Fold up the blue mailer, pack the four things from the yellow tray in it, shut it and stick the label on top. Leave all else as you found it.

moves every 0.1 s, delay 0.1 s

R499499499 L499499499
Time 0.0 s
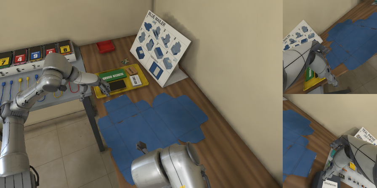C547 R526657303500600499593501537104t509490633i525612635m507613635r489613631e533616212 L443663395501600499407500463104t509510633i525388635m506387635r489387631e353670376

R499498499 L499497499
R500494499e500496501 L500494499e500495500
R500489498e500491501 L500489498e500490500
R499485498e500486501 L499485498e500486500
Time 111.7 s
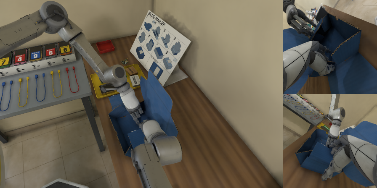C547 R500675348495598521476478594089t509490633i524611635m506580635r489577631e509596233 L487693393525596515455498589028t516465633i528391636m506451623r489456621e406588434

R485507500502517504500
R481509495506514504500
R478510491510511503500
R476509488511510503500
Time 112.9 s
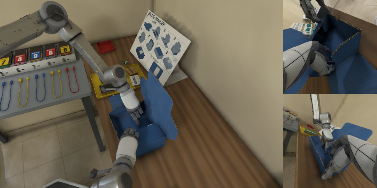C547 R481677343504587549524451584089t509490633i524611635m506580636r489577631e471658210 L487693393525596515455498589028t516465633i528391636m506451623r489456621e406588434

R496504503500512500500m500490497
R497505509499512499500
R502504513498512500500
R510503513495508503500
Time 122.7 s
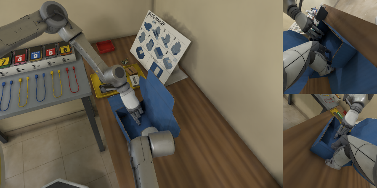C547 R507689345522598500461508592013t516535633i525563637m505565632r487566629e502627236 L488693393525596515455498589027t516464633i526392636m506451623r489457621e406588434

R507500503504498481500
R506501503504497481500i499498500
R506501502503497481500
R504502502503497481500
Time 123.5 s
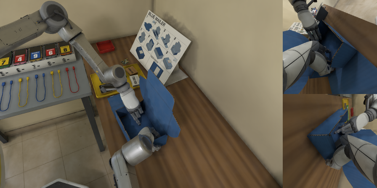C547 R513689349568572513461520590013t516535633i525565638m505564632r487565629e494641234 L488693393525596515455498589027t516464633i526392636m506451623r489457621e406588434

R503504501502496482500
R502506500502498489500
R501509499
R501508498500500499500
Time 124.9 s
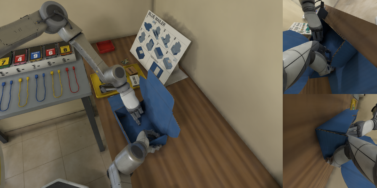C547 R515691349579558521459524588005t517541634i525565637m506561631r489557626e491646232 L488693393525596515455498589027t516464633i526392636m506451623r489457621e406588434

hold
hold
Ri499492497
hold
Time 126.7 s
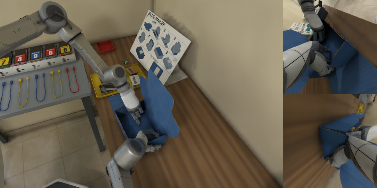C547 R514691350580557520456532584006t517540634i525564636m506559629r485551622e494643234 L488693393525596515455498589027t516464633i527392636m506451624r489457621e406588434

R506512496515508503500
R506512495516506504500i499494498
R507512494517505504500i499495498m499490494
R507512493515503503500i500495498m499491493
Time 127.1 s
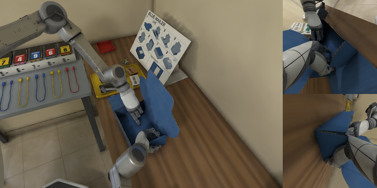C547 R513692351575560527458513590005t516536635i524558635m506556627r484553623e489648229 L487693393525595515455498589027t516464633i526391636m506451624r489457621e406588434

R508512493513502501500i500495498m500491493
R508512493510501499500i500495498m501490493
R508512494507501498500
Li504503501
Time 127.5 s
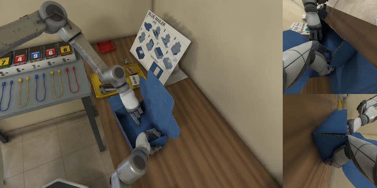C547 R513692351572561532460500592005t516533636i524554633m505554626r484555624e484653226 L487693393525595516455497589028t516464633i526390636m506451624r489457621e406588434

hold
hold
L502495501t497522501i490503500m500508465r500510466
L504486501t495528501i490507500m501502457r500500450
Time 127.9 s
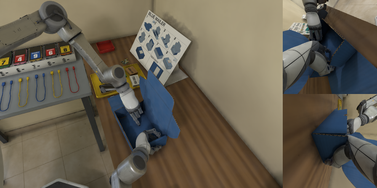C547 R513692351572561531461499592005t516533636i524553633m507554626r484555624e484653226 L487693393525596516455497589028t516465633i526389636m506451623r489456621e407587434

R507512494 L504487501i491510500
R505512496504500497500i499496498 L502492501i497510499
R503511498497501494500i499494497 L500486501i499510498r500498497
R502510498490501491500 L500472502i500510495
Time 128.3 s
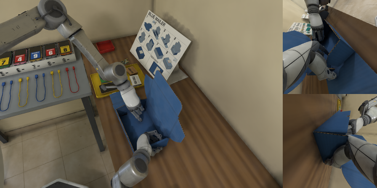C547 R514692349572561532460498592005t516533636i525554633m507554626r484552623e484653224 L488688393525595517455496589048t512491634i516400636m507453581r489457571e407583433

R501508499487501490500 L500460501i500510492
R501506499488501490500 L499455501i500510490
R501503498491501492500 L499456502t500499500i500506496
R502500498495501494500 L498463503499500501500t501483496i501509500m500500498r500500498
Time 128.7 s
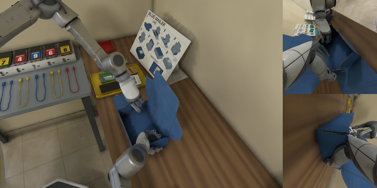C547 R515692348578560521461520590005t516533635i525555633m507553626r486548621e491646231 L488671394525595517455496589042t512492634i516416625m507453581r489457571e404565432

R504500492498502495500 L495477507493500501500t500499499i500500499m500500499r501500500
R507500485 L491490510486500502500t500499495i500501497r500500501
R509500480r503494495 L489497513482499502500t501502493m500500501r500500501
R510500479r503493495 L489498514482499502500t502494490
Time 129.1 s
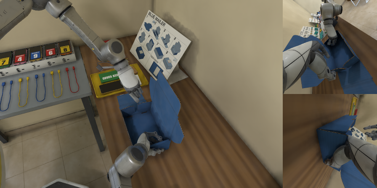C547 R517691344580558518462524589005t516533635i526556633m507553626r487547620e491644227 L486663397523597504454507589035t513487631i517419624m507453579r489457571e396566437

R510500479r504493494e500491482 L489499513482499501500t501496495
R509501480 L489501513482499501500t501497497
R506504487 L487506515482499502500t500498499
R503507494 L486512517482499502500t501497499
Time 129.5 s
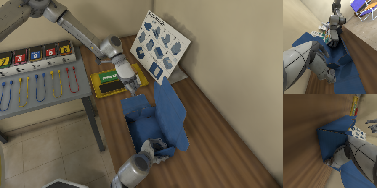C547 R521691337580557517463524590005t516533636i525556633m507553626r487546620e491641221 L481662402521596480453528584030t514482623i517419623m507453580r489457571e389576442

R501509498 L487523519487499501500t500496501i501505499
R500510498 L488534519493499501500t500487499i502514496m500500497r500500497
R500509498 L490539517t500499499i500499500m499500500r500499500
R500508498501499496500 L492538516t500502499m500500501r500500501
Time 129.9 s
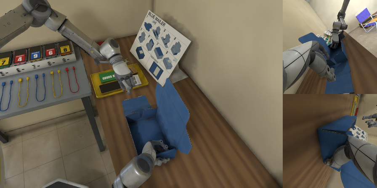C547 R521692336579560517463525589005t515533636i525555633m507552626r487546619e492640221 L476673409519591465451540577017t516474623i518428621m507453579r489457570e387589443

L492533514500500500500
L493527512
L495516506
hold
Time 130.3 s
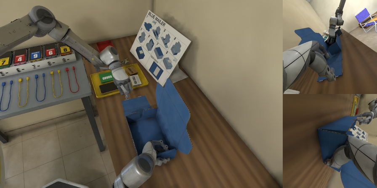C547 R521692336578560517462525589005t515532636i525555633m507552626r487546619e492639221 L472686415519591464451541577026t515479622i517420623m507453581r489457572e388598442

L500500499
hold
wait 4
L501499499
L502499498
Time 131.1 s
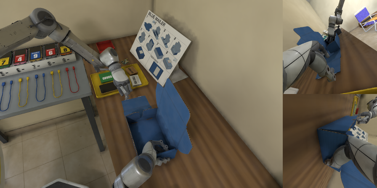C547 R521692336578560517462525589005t515532636i525555633m507552626r487546619e492639221 L472686415519591464451541577026t515479622i517420623m507453581r489457572e388598442

hold
hold
hold
R500511497 L513504504503506501500
R500513497 L526509508505511502500
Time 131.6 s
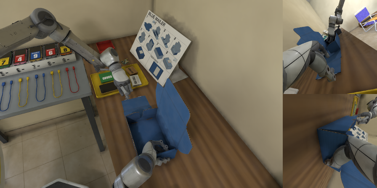C547 R521692336578560517462525589005t515532636i525555633m507552626r487546619e492640221 L473686415519592464452540578026t515479622i517420623m507453581r489457572e391599441

R500514497 L533514508504510502500
L530516507503506502500
L518514504
L507511500
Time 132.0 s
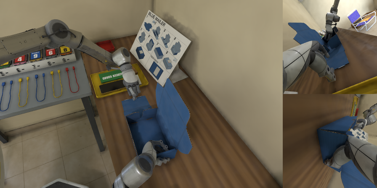C547 R521692337578560517462525589005t515532636i525555633m507552625r488545619e492639221 L485692419512594467461535585026t515479622i517420623m507453581r489457572e407610431

L502507497
L502503493
L504502488
L505501484
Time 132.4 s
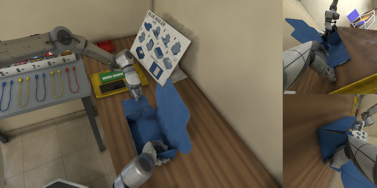C547 R521692336578560517461525589005t515532636i525555633m507552625r488545619e492639222 L486695418512594468461535585026t515478622i517420623m507453581r489457572e407610430

L503501487
L502501491
L502498494t501492501e504498498
L502495494t502490501
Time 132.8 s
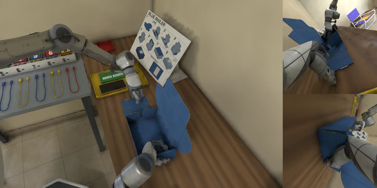C547 R521692337578561517461525589005t515531636i525554633m507551625r488545619e492639221 L487694415512594469460534585034t514486622i517420623m507453581r489457572e408608431

L502492494t502489500
L502490494t502486499
L502488492t503484498
L503487491t503483497
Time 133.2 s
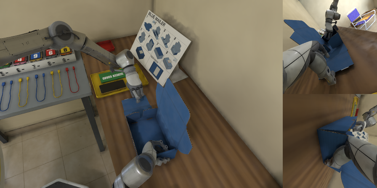C547 R521692336578561517461525589005t515531636i525554633m507551625r488545619e492639221 L487691415512594468460534585035t513487624i517420623m507453581r489457572e407604432

L503486489t503481497
R501513497 L504487487t504480496
L504488485t504479496
L504490485t504479496
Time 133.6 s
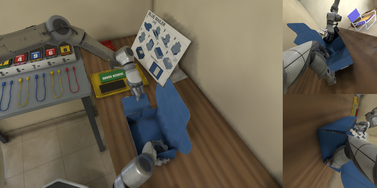C547 R521692336578561517461525589005t515531636i525554633m506551625r488545619e492639221 L488685413512594469460533586033t514485622i517420623m507453581r489457572e406599433

L501494492t504479497
L497501502t503482498
L494510511t502490500
L493516516t500497501
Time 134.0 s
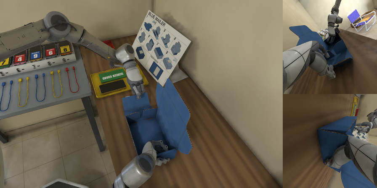C547 R521692336578561517461525589005t515531636i525554633m507551625r488545619e492639221 L488682413512594468461534586014t517466619i517420623m507453581r489457572e406599434

L494520514t499505503
L497520510t498512503
L499513504t498513502
hold
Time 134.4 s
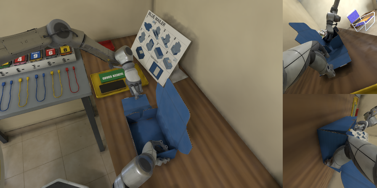C547 R521692336578561517461525589005t515531636i525554633m507551625r488545618e493639221 L485690419512594467461535585020t516472622i517420623m507453581r489457572e406607432

Lt499505500
hold
hold
hold
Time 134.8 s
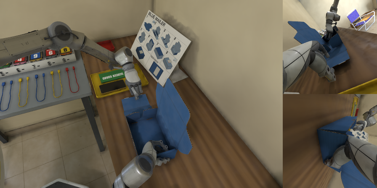C547 R521692336578561517461525589005t515531636i525554633m507551625r488545618e493639221 L485690419512594467461535585027t515479622i517420623m507453581r489457572e406607432

L500506499
L500512499
L501512497
L503507495
L504503490
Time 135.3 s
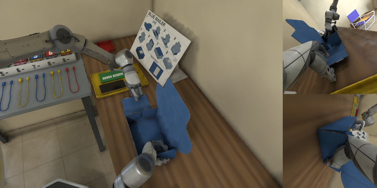C547 R521692336578561517461525589005t515531636i525554633m507551625r488545618e493639221 L485694418512594467461535585027t515479622i517420623m507453581r489457572e407611430

L504501486
L504500486t500500501
L504498487e506494498
L503492491e503490500
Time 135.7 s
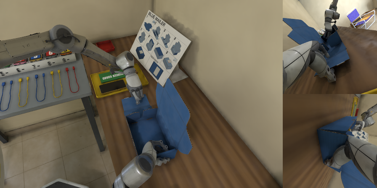C547 R521692336578561517461525589005t515531636i525554633m507551625r488545618e492639221 L487694414512594468461534585027t515479622i517420623m507453581r489457572e408608430

L502484495
L502475494
L503469490
L506464484
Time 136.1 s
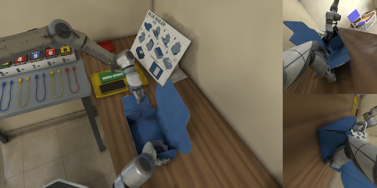C547 R521692336578561517461525589005t515531636i525554633m507551625r488545618e492639221 L488687411512594468461535585027t515479623i517420623m507453581r489457572e407600433

L508462478500501500500
L510463469t500499499
L511467463
L512476459
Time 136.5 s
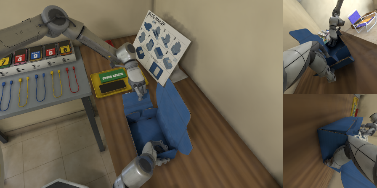C547 R521692336578561517461525589005t515531636i525554633m507551625r488545618e492639221 L492671400512594468461534586028t515480622i517420623m507453581r489457572e407588434

L512485459e512489492
L512493462t500498500e513494491
L510498468e513499491
L506501481
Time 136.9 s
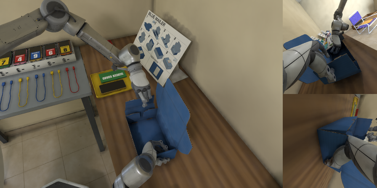C547 R521692336578561517461525589005t515531636i525554633m506551625r488545618e493639222 L496666384512594468462534586027t515479622i517420623m507453581r489457572e412584430

L502500496
L494500518
L488499536t500499500
L487493539
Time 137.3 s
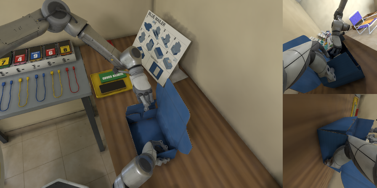C547 R521692336578561517461525589005t515531636i525554633m507551625r488545618e493639222 L496666386512594468462534586026t515479622i517420623m507453581r489457572e409584432

L488488536
L484485536499501500500
L479485539498502500500t500501500
L478487538498502500500t500501500e485496508
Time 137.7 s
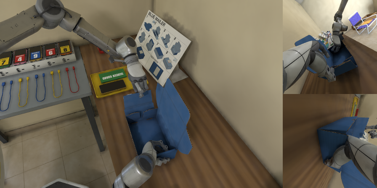C547 R521692336578561517461525589005t515531636i525554633m507551625r488545618e492639221 L489660402513593467462536585026t515478622i517420623m507453581r489457572e401581436

L482490532498502500500e490498505
L490494518e496500502
L498498506500501500500
hold
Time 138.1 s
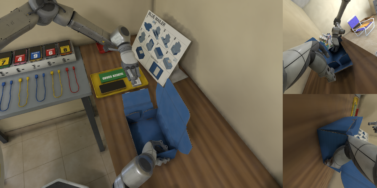C547 R521692336578561517461525589005t515531636i525554633m506551625r488545618e492639221 L483657413513592464464538585027t515479622i517420623m507453581r489457572e398580438

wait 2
L500500499
hold
Lt500501501i500499502
Lt499505506i501492508m499499512r500501505
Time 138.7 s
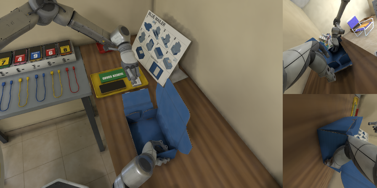C547 R521692336578561517461525589005t515531636i525554633m506551625r488545618e493639221 L483657414513593464465538586027t515479622i517419624m507453581r489457572e398580438

Lt496516512i502480512m498485537r499499526
Lt495526510i504474509m499461550r498471553
Lt496524505i506478503m500439540r498441553
Li506492501m501448518r500441531
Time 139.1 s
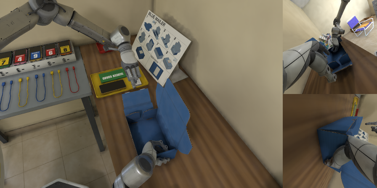C547 R521692336578561517461525589005t515531636i525554633m506551625r488545618e493639221 L483657414513593464465538586084t510504634i521391635m505417633r487432625e398580438

Lt499507499i504497500m501475502r501462507
Li502499500m501490499r501483498
Lr501489499
L499505504498500500500t501495501i500502500m500503500r500503499
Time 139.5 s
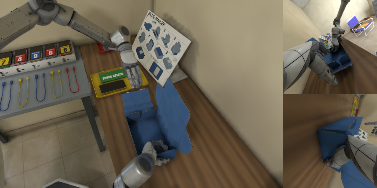C547 R521692336578561517461525589005t515531636i525554633m506551625r488545618e493639221 L483657414513593464465538586104t509510633i525388635m507388635r488390632e398580438

L496515513495500498500t501491501i500507501m500509500r500510500
L493524521492500497500t502489501i500509500m500512500r500511500
L492529527491500496500t502489500i500505499m500511500r500509500
L494532525490500496500t502490500i500503498m500511500r500509500
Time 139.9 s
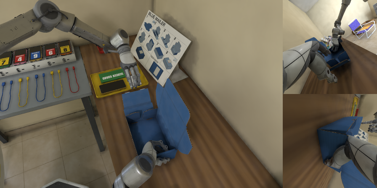C547 R521692336578561517461525589005t515531636i525554633m506551625r488545618e493639221 L480665422516588455467548581082t511498634i524399637m506400635r489401632e398593438

L496535517490500496500t502490500i500504499m500511500r500510500
L498535505491500497500t501496500i500507500m500505500r500505500
L501531494492500497500t501496500i500510500m500505500r500503500
L505522484494500498500t500501500i500499500m500501500
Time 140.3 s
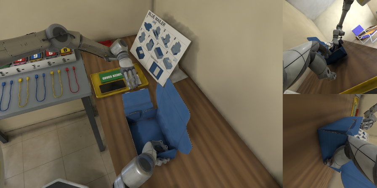C547 R521692336578561517461525589005t515531636i525554633m506551625r488545618e493639221 L479679425521580443470561574066t512490634i524406636m506409635r489410631e403615432

L508511476497500499500t500491500i500502500m500504500
L510502471498500499500t500499500m500501500e502491501
L510501468t500498500
L511499468499500499500i500504500
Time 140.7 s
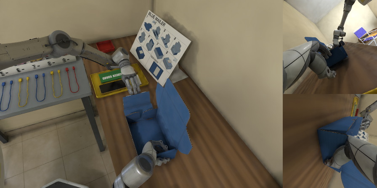C547 R521692336578561517461525589005t515531636i525554633m506551625r488545618e493639221 L483682414522577439471564571060t513486634i524408636m506412635r489410631e404615431

L511495471498500499500t500493500i500503500m500502500
L510493473t501481497i500508499m500505499
L508495474498500499500t500501500i500501500m500499500
L507496476
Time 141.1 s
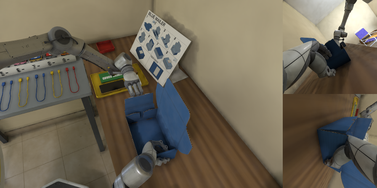C547 R521692336578561517461525589005t515531636i525554633m506551625r488545618e493639221 L487679402523575438472566569044t514475633i524414635m506415635r489411631e404612432

L506498478m500495501
L506497480499500500500i501498500m500498500
L505494483497500499500
L506493483496500498500i501498500m500501500
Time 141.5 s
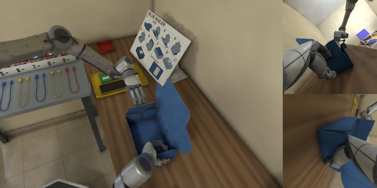C547 R521692336578561517461525589005t515531636i525554633m506551625r488545618e493639221 L489678394523573436472569567058t513486634i525413636m506411635r489411631e405612432

L506495482497499499500e505500497
L506497481i500497500
L506500482502500501500
L505502483507500503500i500497500
